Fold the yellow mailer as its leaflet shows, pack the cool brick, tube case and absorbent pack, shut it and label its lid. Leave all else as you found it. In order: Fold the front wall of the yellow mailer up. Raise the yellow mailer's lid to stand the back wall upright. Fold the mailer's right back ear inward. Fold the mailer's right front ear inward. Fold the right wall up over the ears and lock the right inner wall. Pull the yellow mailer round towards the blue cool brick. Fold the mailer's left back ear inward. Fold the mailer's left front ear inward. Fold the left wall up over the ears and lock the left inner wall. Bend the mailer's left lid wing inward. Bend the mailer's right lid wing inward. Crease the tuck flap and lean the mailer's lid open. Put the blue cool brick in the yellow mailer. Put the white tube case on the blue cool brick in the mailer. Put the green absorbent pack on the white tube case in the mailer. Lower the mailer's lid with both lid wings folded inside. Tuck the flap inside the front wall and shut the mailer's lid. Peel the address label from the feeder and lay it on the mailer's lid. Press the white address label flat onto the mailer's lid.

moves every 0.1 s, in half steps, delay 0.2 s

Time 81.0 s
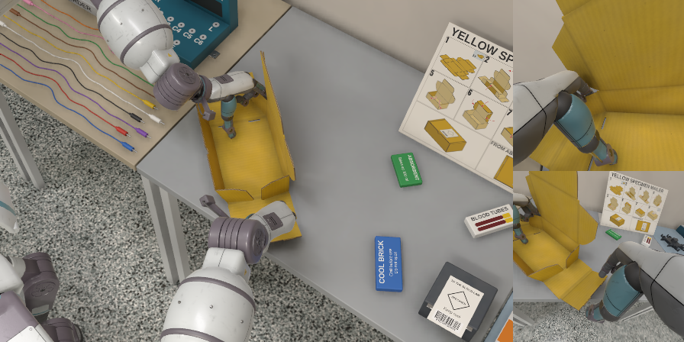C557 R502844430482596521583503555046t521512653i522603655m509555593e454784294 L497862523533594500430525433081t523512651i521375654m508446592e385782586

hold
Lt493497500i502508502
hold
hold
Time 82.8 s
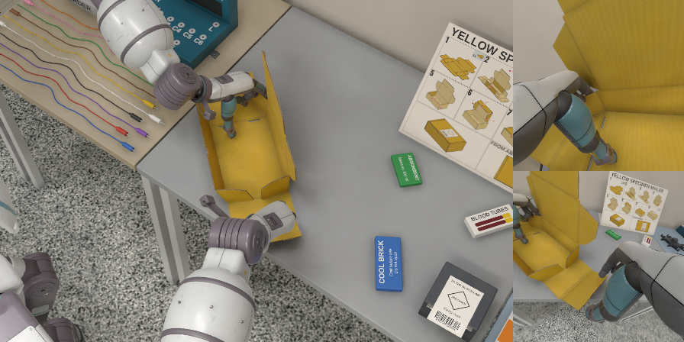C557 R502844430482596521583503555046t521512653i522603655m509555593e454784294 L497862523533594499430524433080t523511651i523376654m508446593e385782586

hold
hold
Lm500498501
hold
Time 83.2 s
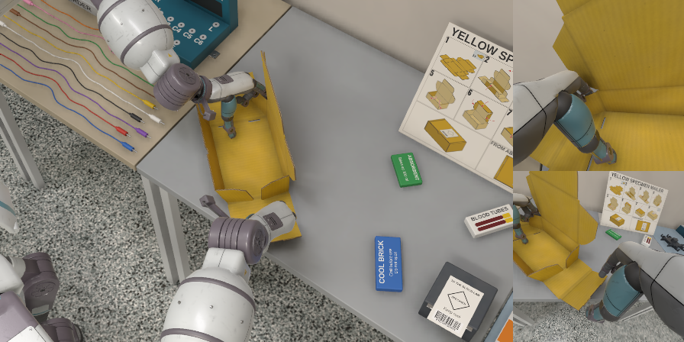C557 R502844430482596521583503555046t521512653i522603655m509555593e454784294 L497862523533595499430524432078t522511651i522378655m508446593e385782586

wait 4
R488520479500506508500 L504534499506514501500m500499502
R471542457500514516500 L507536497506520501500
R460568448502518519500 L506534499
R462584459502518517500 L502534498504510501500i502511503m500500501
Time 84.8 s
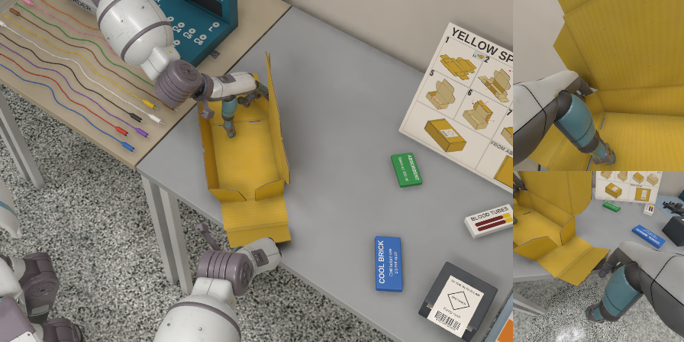C557 R493865421473593524589514544046t521513653i522603655m509555593e447787289 L498862522532595497425523438079t520511651i522376654m508446593e384781587

Lm500499500
hold
hold
Lt496497500m500499501
Lt497497500
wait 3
Lt497497501
Lt498497501
hold
hold
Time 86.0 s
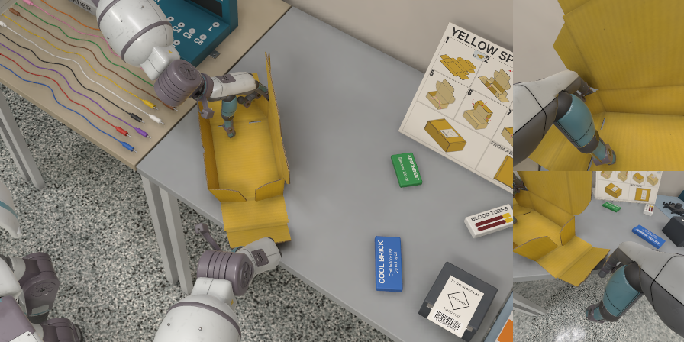C557 R493865421473593524588514544046t521513653i522603655m509555593e447787289 L498862522532595497425523438080t521512651i522377654m508446593e384781587

hold
hold
Lt499496501m500498502
hold
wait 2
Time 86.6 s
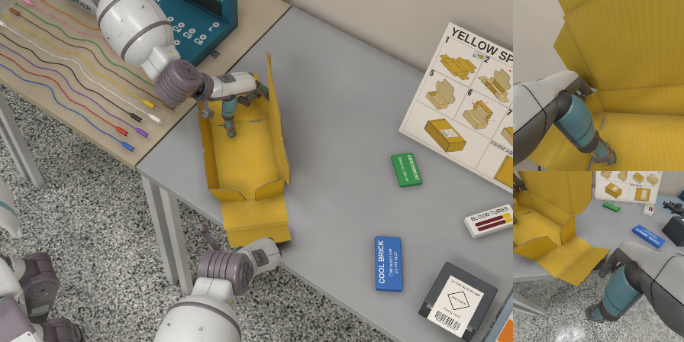C557 R493865421473593524588514544046t521513653i522603655m509555593e447787289 L498862522532595497425523439080t521512652i522377654m509445593e384781587

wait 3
Lm500499501
hold
Lt500496500
hold
hold
Lt499497501
Lt499497501
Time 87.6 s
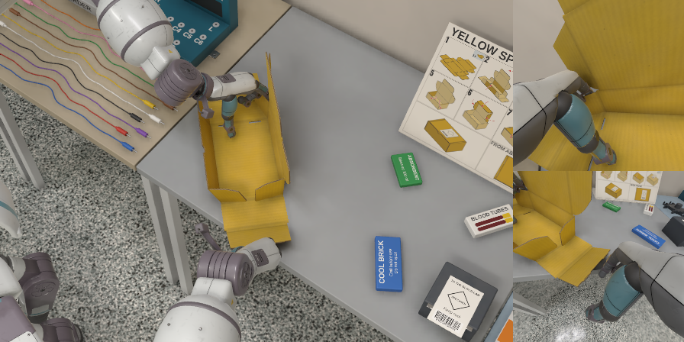C557 R493865421473593524588514544046t521513653i522603655m509555593e447787289 L498862522532595497424523439080t522511651i522377654m509446593e384781587

hold
hold
hold
hold
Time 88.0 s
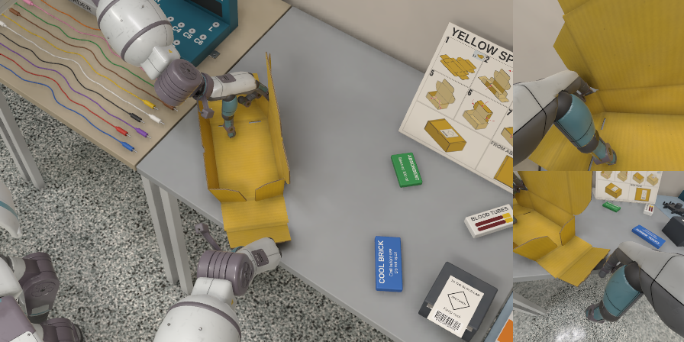C557 R493865421473593524588514544046t521513653i522603655m509555593e447787289 L498862522532595497424523439080t522512651i522377654m509446593e384781587

Lt500496501m500499502
hold
R494500509502502498500
R474496527505510495500
R459492544508514492500e505512507
R457488556511516486500
R466478562512510484500 Li501511502
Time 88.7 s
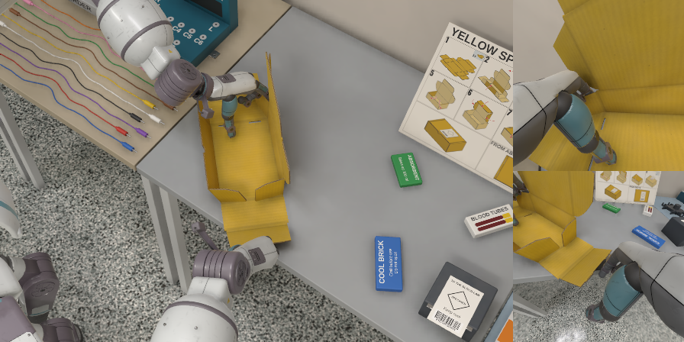C557 R490864423475593526590512542046t521513653i522603655m509555593e447787289 L498862522531595497424523439080t522512652i522377654m509446593e384781587

R478472563509504488500
R492460564504496493500 Lm500499501
R497454561497492495500 Li501510502
R496450563491488494500 Li501511503
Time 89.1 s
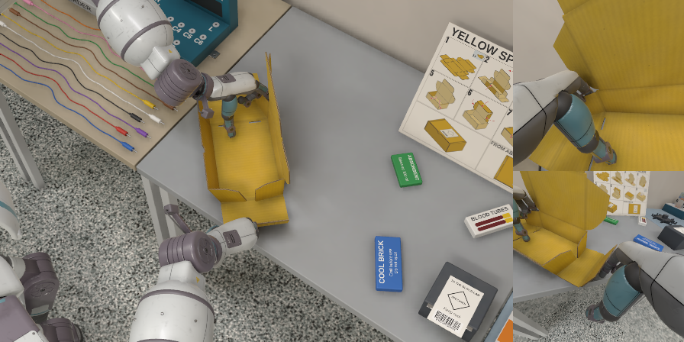C557 R483859435486593535593501536046t521513653i521603655m509555593e449793293 L498862522531595497424523439078t522511652i522378655m509446593e384781587

R495454567484486488500e562518569
R494460572480484479500i501500500e571522587 Li500511502
R489468577476484472500e575528603 Lt500496501m499498500
R483474578476488470500e572534617 Li500511502
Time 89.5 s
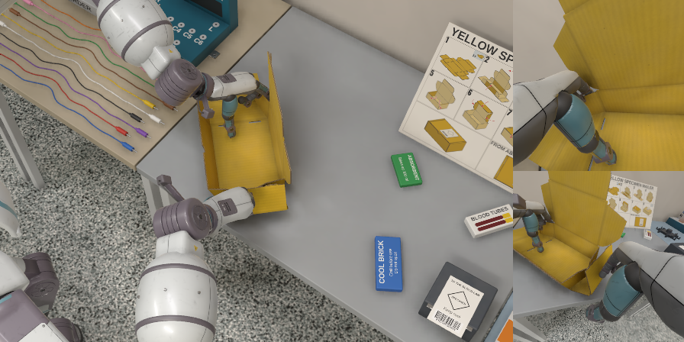C557 R482848448491596528590497543046t521513653i521602655m509555593e462798308 L498862522531595497424523439080t522512652i522376654m509446593e384781587

R475478576478496470500i501501500e568536628 Li500510502
R471492565487504468500e548544617 Li500509502
R475518550500514461500e519564590 Li500511503m500499502
R481542531512518454500e490582561
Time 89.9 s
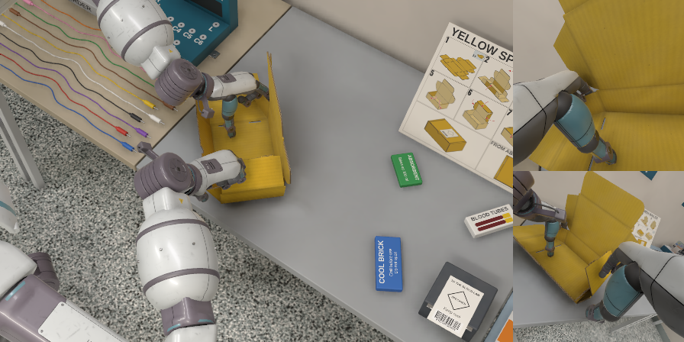C557 R479843461507599515586487549046t521513653i521603655m509555593e473803325 L498862522531595497424523439079t522511652i522378655m508445592e384781587

R491554521517520453500e478586544 Li500511502
R507548516514518464500e478566534
R528534514506514483500e491532523 Lm500499502
R544524512498508502500e503504513 L502534500504502499500
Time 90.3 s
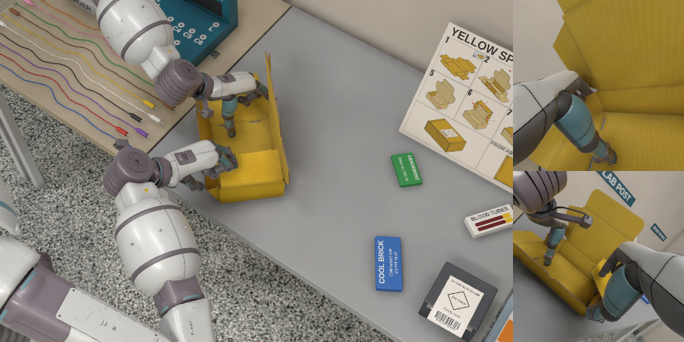C557 R475848469540590518582456536047t521513653i522604655m509555593e472820341 L498862522531595497424523439079t522511652i522378655m508445593e384781587

R553522512492504519500t500504500i500497500e512486509 Li500510502
R544524512486502536500t500508500i500492500m500500497e516480510
R535526508480502551500t501513499i501487499m500499496e519472515
R523526505483500549500t501509500i501492500e517476514
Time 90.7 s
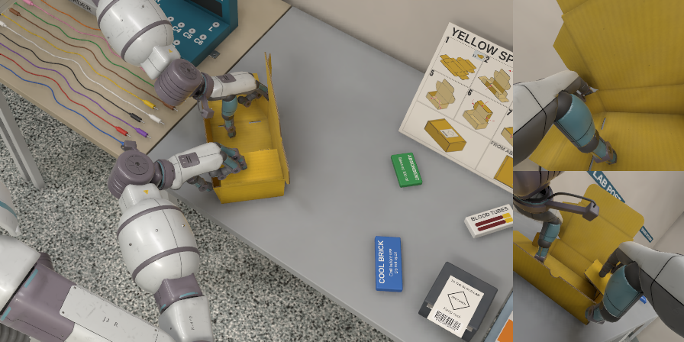C557 R482852471538591515585459532047t521511653i522603655m509555593e474819344 L498862522531595497424523439078t522511652i522379655m508446593e384781587

R514518503489500532500t501508500i501494500m500500496
Rt501505500i500498500m500500496
Rt500503500i499500500m500500496 Li501510502
Rt500502500i499501500m500500497
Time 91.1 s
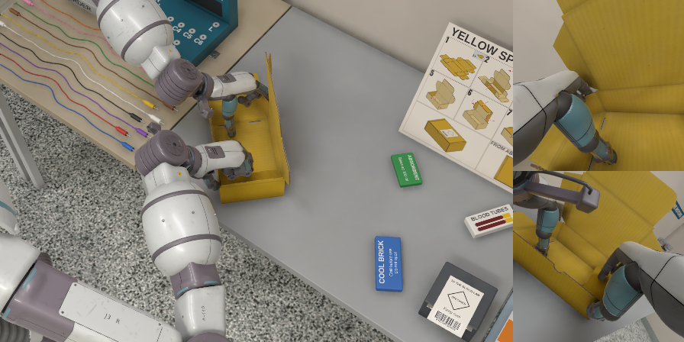C557 R484855471513599505593486535037t522518653i523595654m509554587e477816346 L498862522531595497424523439078t522511652i522379655m508446593e384781587

Rt500501500i499502500m500500499 Lt499497500
Rm500500502 Li501509502
Rt500500499i500503500m500500503 Lt498496501
R506508499m500500504 Lt498496501
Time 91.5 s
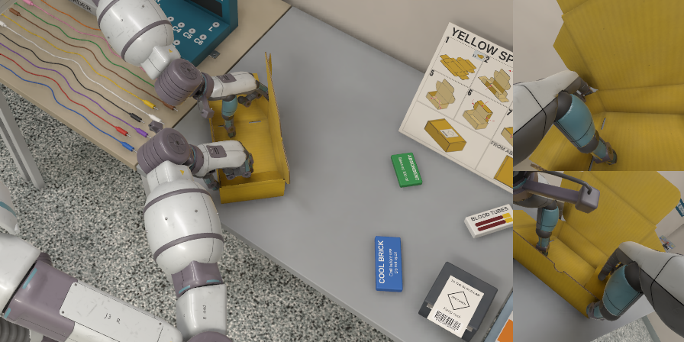C557 R484855471513599505593486535037t521517653i522595654m509554585e477816346 L498862522531595497424523439078t522511651i522379655m508446593e384781587

Rm500500503 Li501510503
Rt500501500m500500503
Li501510502m501499501
hold
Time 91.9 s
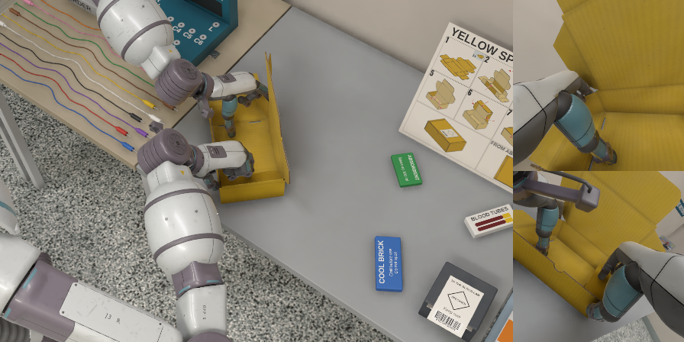C557 R484855471513599505593486535039t522516653i522597654m509554589e477816346 L498862522531595497424523439080t522512652i522376654m508446593e384781587

Rm500500501
hold
Ri499502500m500500501
Lt498496500i501509502
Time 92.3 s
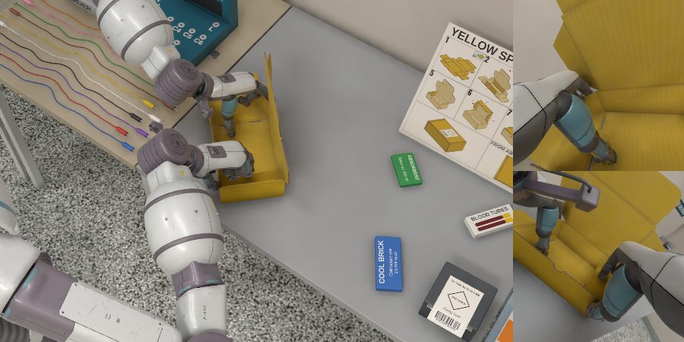C557 R484855471513599505593486535039t522516653i522597654m509554591e477816346 L498862522531595497424523439078t522511652i522379655m509446593e384781587

Rt500500501 Lm499498501
hold
Lt497496501i500510502
Rt500501500 Li500510502m499499501
hold
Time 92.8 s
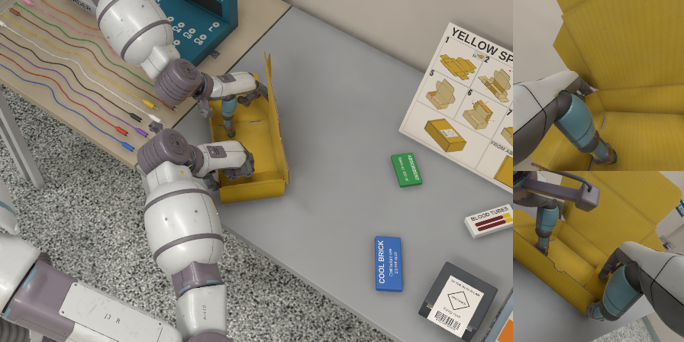C557 R484856471513599505593486535040t522516654i522598654m508554591e477816346 L498862522531595496424522439079t522511651i523378655m509445593e384781587

hold
L500534498i499510502
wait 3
Li500510502m500500502
hold
hold
R508496500491494523500t499500500m500500501 Lt497496500
R513488499482488545500t499497500i499504501
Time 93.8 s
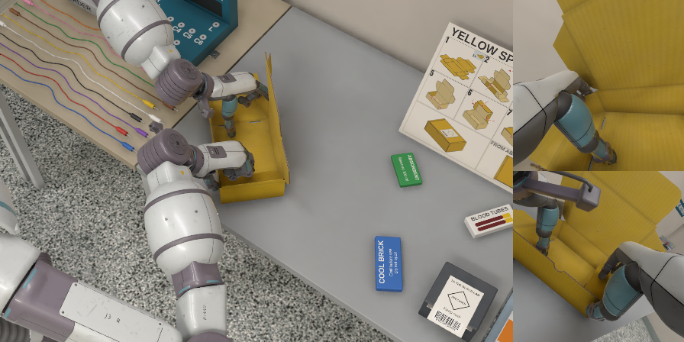C557 R484856471513599505593486535040t522516654i522598654m508554591e476816346 L498862522531595497424523439078t522511652i522379655m508446594e384781587

R519480498475476556500t500495500i500506501m500500501
R519484496476466552500t500494500i499507500m500500501e524452512 Lt497496501m499499500
R522488493479454538500i499506500
R523492491484444525500i499504499 L502534500m500498500
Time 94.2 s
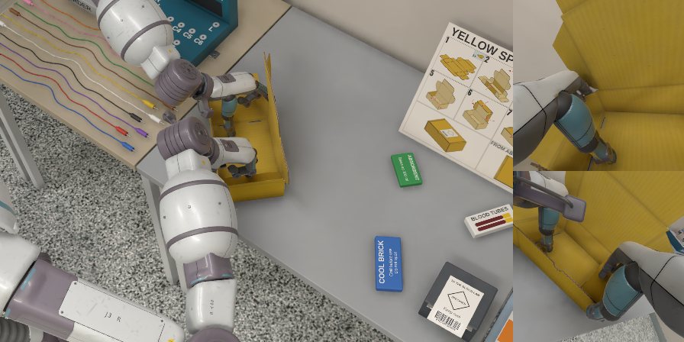C557 R485852470486599492588516545045t521513654i522602655m508554592e481808348 L498862522531595496424522439078t522511651i521378655m509446594e384781587

R521500488491438512500i500503499
R519504488499436504500
R519508488507436495500 Lt498496500
R521510488514436493500e486492452 Li502510502m500499502
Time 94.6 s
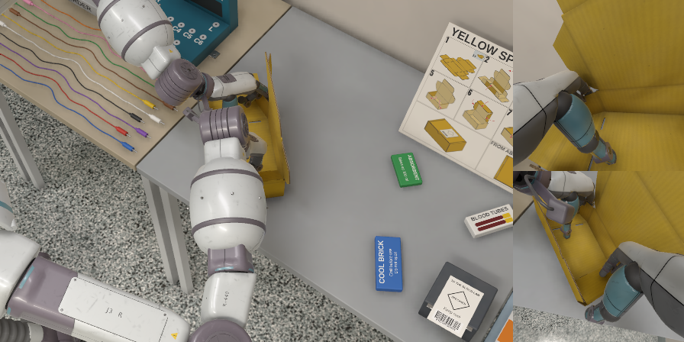C557 R488850468479595475562532572050t521510654i521607654m508554593e482803346 L498862522531595497424522439079t521511652i521379654m508446592e384781587

R521514486522438493500e480496444 Lt498497500
R523516487526440494500e475500439 Li502510503
R523518487530440496500i500499501 Li502511503
R525518489529444498500 Li502510502
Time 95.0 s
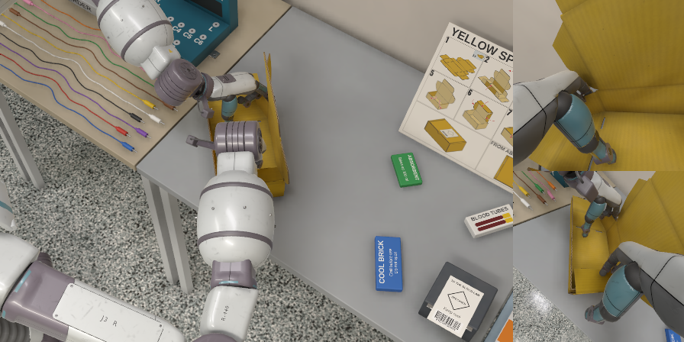C557 R492852466495598481526520594051t521510654i521608654m508554593e479802337 L498862522531595496424522439078t522511651i521379654m508446593e384781587

R520514494520464500500 Lt498497500
Ri500498500 Lm500498502
R506506501502498500500 Li501510502
Li501511503
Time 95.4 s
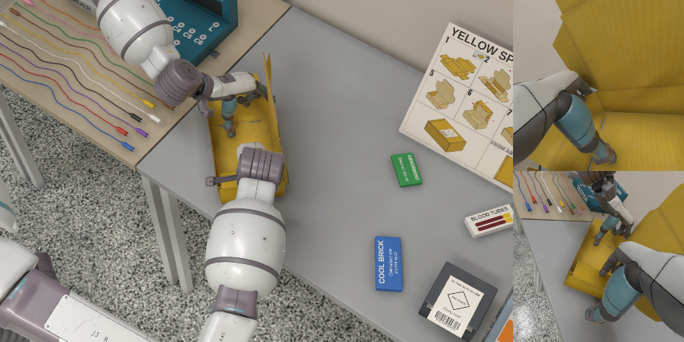C557 R496853464500600496496504600051t521510654i521608655m508554593e475804331 L498862522531595496424522439078t522511651i522379655m508446593e384781587

Lm500499502
Li501510503
Ri499498500 Li502511502
hold
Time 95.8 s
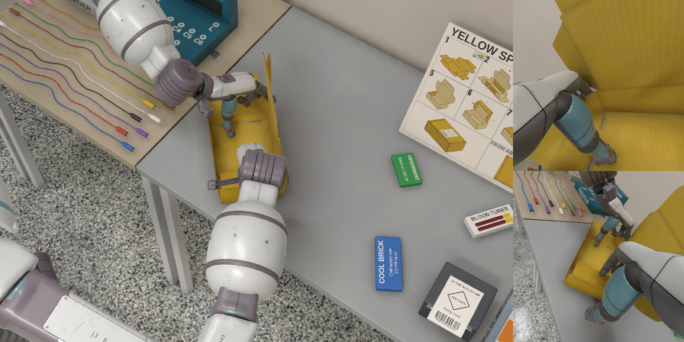C557 R496854464500600497496503600051t521510654i522607655m508554593e475804330 L498862522531595497424523439080t522511651i522377654m509446593e384781587

hold
hold
Ri500497500 Lm500499501
hold
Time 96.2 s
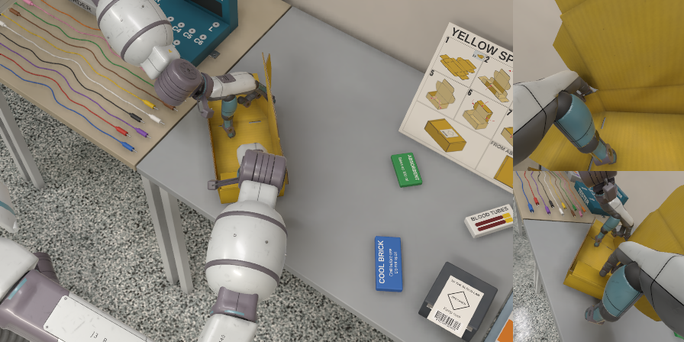C557 R495854464500600497496503600051t521510654i521607655m508554593e475804330 L498862522531595496424522439078t522511651i523379655m509446594e384781587

Li500509502
Lm500499500
hold
Ri501497500 Li500511503m499499500
hold
Li500510502
Li501512502
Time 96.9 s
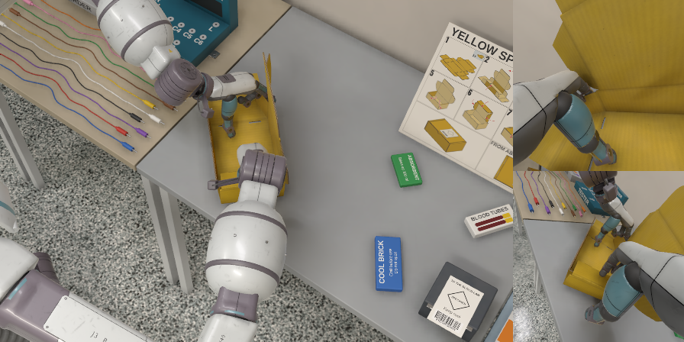C557 R496854465500600497496503600050t521510654i521606654m508554593e475804330 L498862522531595497424523439080t522511651i522376654m508446592e384781587

Li501511502
hold
Ri500497501 Li500510502m500499502
Li500510502
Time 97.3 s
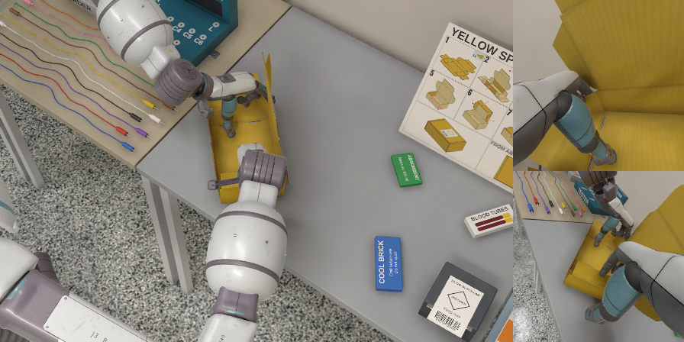C557 R496854464500600497496503600050t521510654i522607654m508554593e475804330 L498862522531595496424522439078t522511651i522379655m508446592e384781587

hold
hold
R500510498506494501500t500501500i500499500 Lt497497500m501499501
R498514498514488501500t500505500i500496500
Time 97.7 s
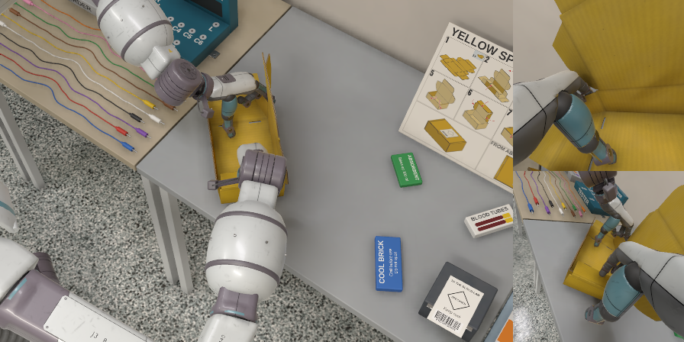C557 R496854464500600497496503600050t521510654i522606655m508554593e475804330 L498862522531595496424522439078t522511651i522379655m508446593e384781587

R497518495518486502500t500508500i500493500
R495518495520486502500t500510500i500502500
R497520495528490504500t500510500 Li502510503m500498502
R501524494534496505500t500510500
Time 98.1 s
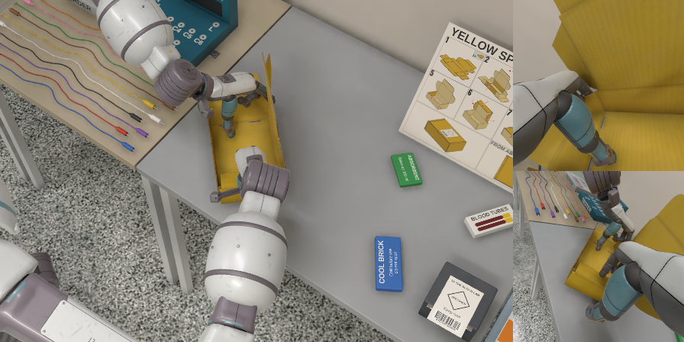C557 R494855464499600508487492599043t521517654i520606655m508554593e472806326 L498862522531595496424522439078t522511651i521379655m509446593e384781587

R505526495538498506500t500509500i501502500 Li502510502m499498502
R507524497534500505500t500498500i501500500
R505524503524500503500t501500499i501495500m500500498 Li502510502
R505524505512500503500m500500498 Li501509502
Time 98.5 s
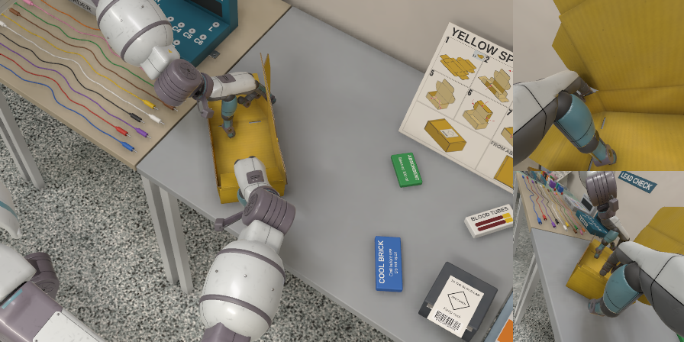C557 R494858464495595532486468594036t521526654i521610655m508554592e464813318 L498862522531595496424522439079t522511651i522379655m509445593e384781587

R505530507502500502500t500503499i500493500m500500498e497508503 Li501510502
R503534507496500501500t500503500i500494500e505502507 Li500510502m500499501
R503540507491500502500t500503500i500495500m500499500
R503544507489500502500t500503500i500495500 Lm500499500
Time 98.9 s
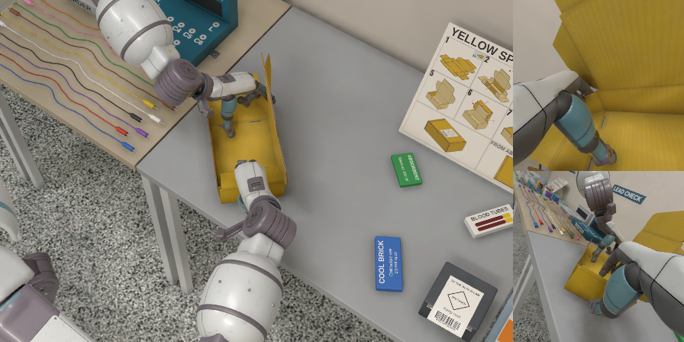C557 R494859465496593537486463592034t522526653i521605655m509555587e462815317 L498862522531595496424522438078t522511651i523379655m508445594e384781587

R502548509485500503500
R502552509483500502500
R502554509483500502500 Li500510502
R503554505485500503500t500503500i500495500
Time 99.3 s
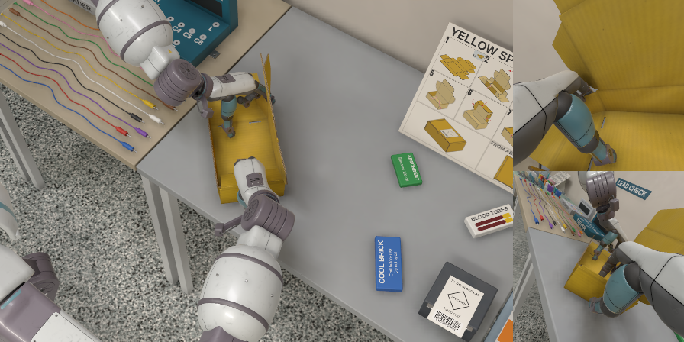C557 R494860467498595530485470594030t522529653i521602655m509556581e465813320 L498862522531595496424522438078t522510651i523379655m509445593e384781587

R503554503487502505500t500504500i500495500
R503554503i500495500
R504554501492500507500t500503500i501495500
Rt500503500i501495500 Li500510502m499500502
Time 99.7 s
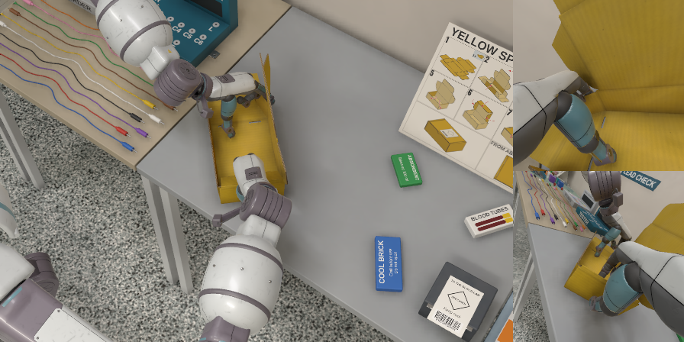C557 R494860467499597524486476596024t522533653i521599655m509555579e467812323 L497862522531595496424522439077t522510651i522379655m509445593e384781587

Ri500495500
Rt500503499i500494499
Rt500503499
hold
Rt500501500
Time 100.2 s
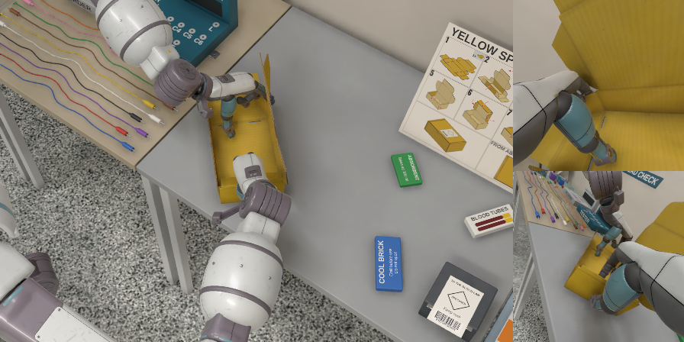C557 R494860468500597523485477596020t522536652i521597654m509555578e468812323 L497862522531595496424522439077t523510651i522379655m508446593e384781587

Lm500498501
R503556497496500507500
R503558497492500507500
R503562497488500506500 Li500510502m500498501
R502564498487500505500
R503564497488500506500i501495500 Li500510502
